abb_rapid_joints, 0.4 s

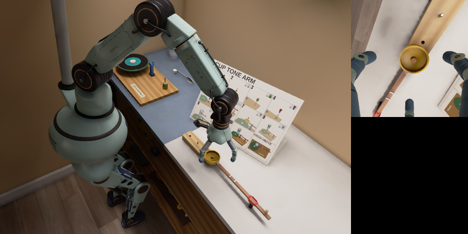R joints 57 35 98 8 42 -63, 263 -449 906, -1 -3 -100, 100 -1 -1, 122, tips 0 -69 147, 60 35 147, -60 35 147. Torso joints 272. Base. Camera -249 -906 1716, 41 60 -69, 84 -55 3
MoveAbsJ [57.4,34.6,97.7,8.2,42.5,-62.8], vmax, fine, tool0;
g_MoveTo 122.3;
Set_thumb [0.0,-69.1,146.6];
Set_index [59.8,34.6,146.7];
Set_middle [-59.9,34.6,147.0];
Set_torso [271.5];
Set_base [0.0,0.0,0.0];

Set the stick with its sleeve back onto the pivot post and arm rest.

MoveAbsJ [59.4,40.1,88.6,7.9,46.3,-64.3], vmax, fine, tool0;
g_MoveTo 94.4;
Set_thumb [0.0,-59.5,146.8];
Set_index [43.7,25.0,146.6];
Set_middle [-44.5,25.5,146.9];
